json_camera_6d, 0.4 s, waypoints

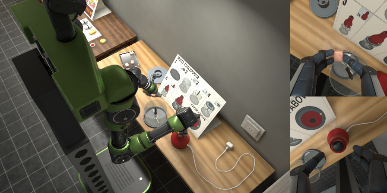R 191 165 1402, 4 57 82, 7 81 -58, 71, tips 0 -45 146, 12 44 147, -12 44 147. L 49 -13 1559, 19 30 94, 88 37 -30, 19, tips 0 18 145, 12 -20 146, -12 -18 146. Base. Camera 2217, -4 -57 -82
{"right": {"position": [0.191, 0.165, 1.402], "rotation": [0.997, -0.080, 0.009, 0.071, 0.814, -0.576], "gripper": 0.071, "thumb": [0.000, -0.045, 0.146], "index": [0.012, 0.044, 0.147], "middle": [-0.012, 0.044, 0.147]}, "left": {"position": [0.049, -0.013, 1.559], "rotation": [0.435, -0.881, 0.189, 0.880, 0.370, -0.298], "gripper": 0.019, "thumb": [0.000, 0.018, 0.145], "index": [0.012, -0.020, 0.146], "middle": [-0.012, -0.018, 0.146]}, "base": [0.000, 0.000, 0.000]}

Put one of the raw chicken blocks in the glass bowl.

{"right": {"position": [0.191, 0.165, 1.402], "rotation": [0.997, -0.080, 0.009, 0.071, 0.815, -0.576], "gripper": 0.072, "thumb": [0.000, -0.045, 0.146], "index": [0.012, 0.044, 0.146], "middle": [-0.012, 0.044, 0.146]}, "left": {"position": [0.074, 0.035, 1.530], "rotation": [0.475, -0.865, 0.163, 0.853, 0.407, -0.326], "gripper": 0.005, "thumb": [0.000, 0.008, 0.141], "index": [0.012, -0.011, 0.144], "middle": [-0.012, -0.010, 0.144]}, "base": [0.000, 0.000, 0.000]}
